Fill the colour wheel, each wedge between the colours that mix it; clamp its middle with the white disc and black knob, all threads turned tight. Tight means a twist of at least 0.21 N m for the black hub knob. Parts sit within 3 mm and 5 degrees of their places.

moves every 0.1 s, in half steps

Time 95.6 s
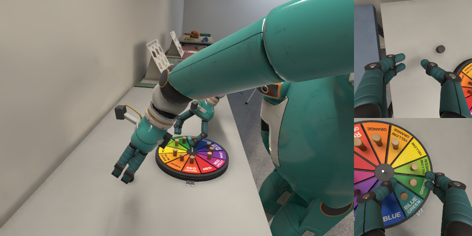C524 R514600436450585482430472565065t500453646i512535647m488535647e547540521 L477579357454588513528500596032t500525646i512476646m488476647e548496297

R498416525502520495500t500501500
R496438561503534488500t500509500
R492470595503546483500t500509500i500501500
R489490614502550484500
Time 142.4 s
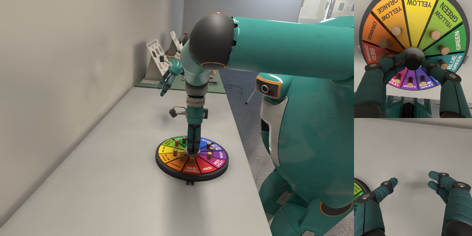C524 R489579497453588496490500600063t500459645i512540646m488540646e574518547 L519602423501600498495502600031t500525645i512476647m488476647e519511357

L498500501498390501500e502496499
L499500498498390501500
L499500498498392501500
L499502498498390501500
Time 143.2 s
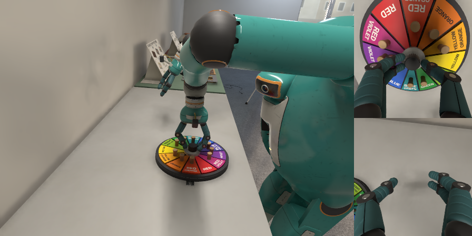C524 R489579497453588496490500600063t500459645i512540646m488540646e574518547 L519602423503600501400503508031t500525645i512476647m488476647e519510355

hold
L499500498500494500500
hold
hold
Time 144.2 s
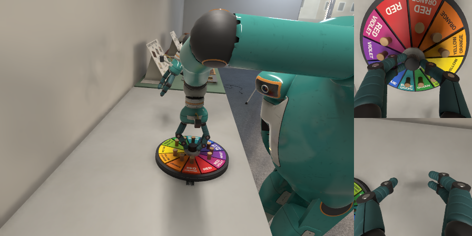C524 R489579497453588496490500600063t500459645i512540646m488540646e574518547 L519602422503600501400503497026t500522646i512480647m488479647e519509355

Lt500475489i500518493m500520493
hold
L500498500500504500500
L501498502500510500500
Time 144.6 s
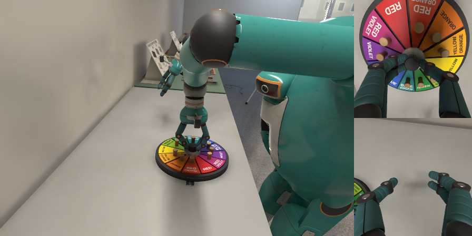C524 R489579497453588496490500600063t500459645i512540646m488540646e574518547 L519602422503600501400503498022t500520645i512481646m488480647e519510355

L501498502500524500500m500519493
L501498502500544500500
L501498502502572499500
L501498502502598499500
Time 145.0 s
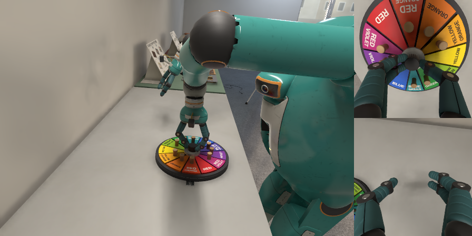C524 R489579497453588496490500600063t500459645i512540646m488540646e574518547 L519602423503600500405503531022t500520645i512481646m488481646e519510355

L501500502502612499500
L501500502502616499500e501498508
L503498501502616499500
L502498499502616499500
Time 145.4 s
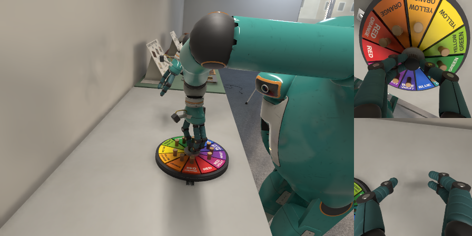C524 R489579497453588496490500600063t500459645i512540646m488540646e574518547 L519602423503600498450503587022t500520645i512481646m488480646e519511357

L502500499502616499500
L502500499502616499500
L502498499502616499500e501494502
L501498497502616499500
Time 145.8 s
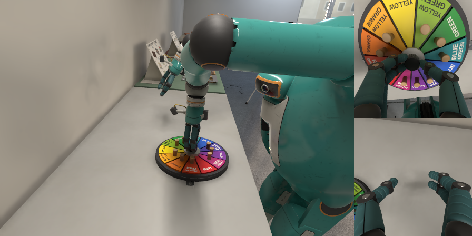C524 R489579497453588496490500600063t500459645i512540646m488540646e574518547 L519602423500600497544503590022t500520645i512482646m488481646e519511357

L501500497502616499500
L501500497504616498500
L501498497504616498500e499492494
L500498496502618499500
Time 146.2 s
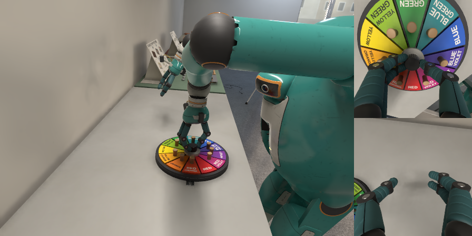C524 R489579497453588496490500600063t500459645i512540646m488540646e574518547 L520602423498600498594502535022t500520645i512482646m488481646e519510356

L499500498502604499500
L499500498502580499500
L499498498502550499500
L499498498500522500500
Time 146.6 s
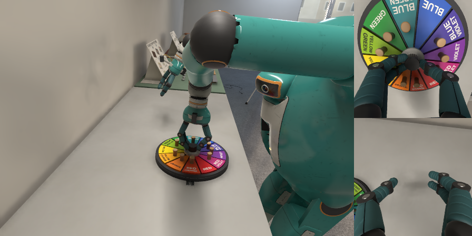C524 R489579497453588496490500600063t500459645i512540646m488540646e574518547 L520602423497600500594503466021t500520645i512481646m488482646e519510355

hold
hold
hold
hold
L498500501500518500500
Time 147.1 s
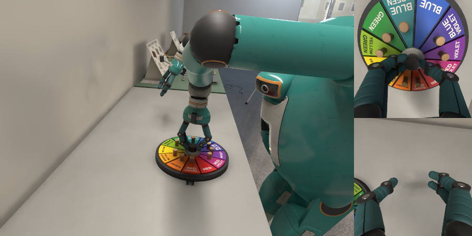C524 R489579497453588496490500600063t500459645i512540646m488540646e574518547 L520602422497600500593503464021t500520645i512481646m488482646e519510355

L500500500500538500500
L499500498502566499500
L499500498501584497500e500494496
L500500500501560497500i500518493m500516494
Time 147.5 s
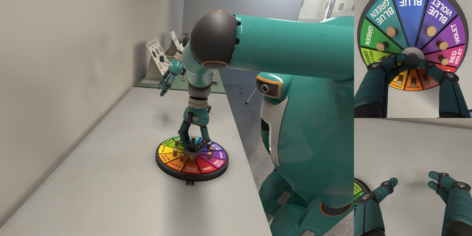C524 R489579497453588496490500600063t500459645i512540646m488540646e574518547 L519602422498600501576503435022t500520645i512480646m488483646e519510354

L504500505502526499500i500521492m500513495
hold
hold
L504500505499502498500t500483493i500517494m500508497
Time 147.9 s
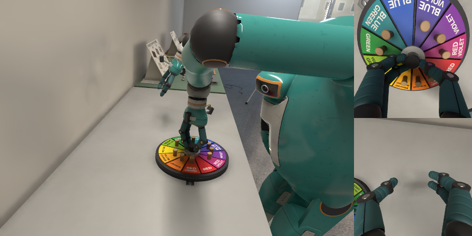C524 R489579497453588496490500600063t500459645i512540646m488540646e574518547 L519602422498600502563503422020t500520645i512479646m488485646e519509354

Lt500494498i500506498m500503499
Lt500501500i500499500m500499500
Lt500502500i500498500m500498500
L507500506t500503500i500497500m500496500
Lt500504500i500496500m500495500
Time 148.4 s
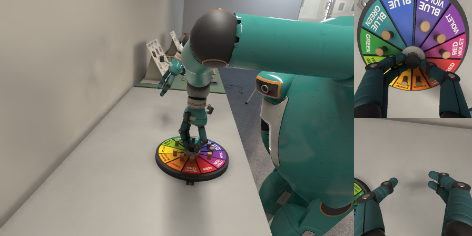C524 R489579497453588496490500600063t500459645i512540646m488540646e574518547 L519602422498600501562502422025t500522645i512477647m488484646e519509355

Lt500508500i500493500m500487500
Li500495500m500487500
Li500497500
Lt500501500m500497500
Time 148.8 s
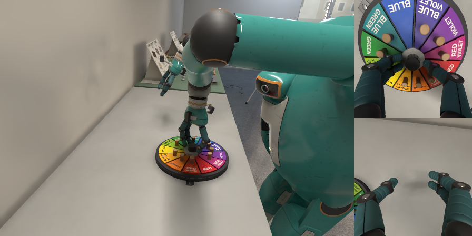C524 R489579497453588496490500600063t500459645i512540646m488540646e574518547 L520602423498600501562502422041t500529645i512471647m488472646e519509355

L499496498
L499480498
L499460498502498499500
L497436484504490494500
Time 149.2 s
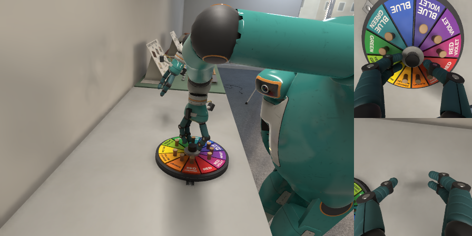C524 R489579497453588496490500600063t500459645i512540646m488540646e574518547 L519598422499600502563502422042t500530645i512471647m488470646e519507353

L496422462510478487500
L492428433521462478500
L490442408531448471500
L489452396535442471500e570498327
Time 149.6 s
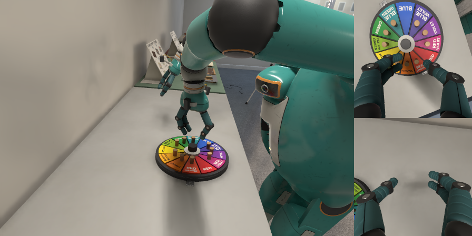C524 R489579497453588495490500600063t500459645i512540646m488540646e574518547 L518582409511598518581502442042t500530645i512471647m488470646e525502329

L492456398537446475500e588498343
L494464417531458482500
L494474437522470490500
L495486465511484495500
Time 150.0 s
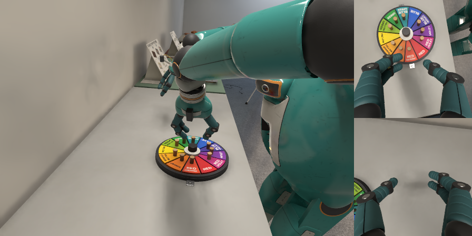C524 R489579497453588495490500600063t500459645i512540646m488540646e574518547 L517574391513589544596500471042t500530645i512471647m488470646e542502302

hold
hold
hold
hold
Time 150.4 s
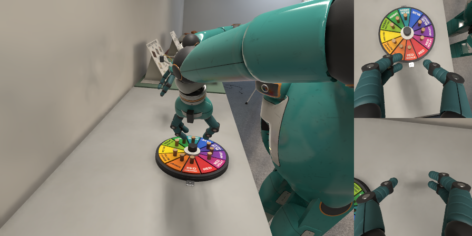C524 R489579497453588496490500600063t500459645i512540646m488540646e574518547 L516574390513588545596500473042t500530645i512471647m488470646e544502300

hold
hold
hold
hold
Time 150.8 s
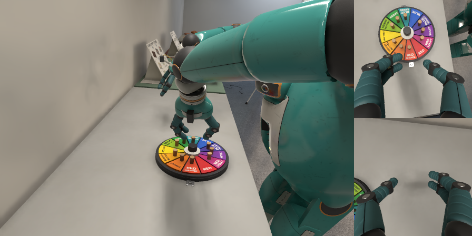C524 R489579497453588496490500600063t500459645i512540646m488540646e574518547 L516574390513588545596500473042t500530645i512471647m488470646e544502300

hold
hold
hold
hold
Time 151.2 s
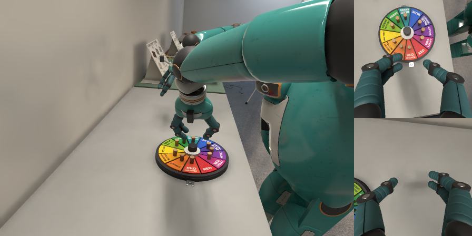C524 R489579497453588496490500600063t500459645i512540646m488540646e574518547 L516574390513588545596500473042t500530645i512471647m488470646e544502300

done
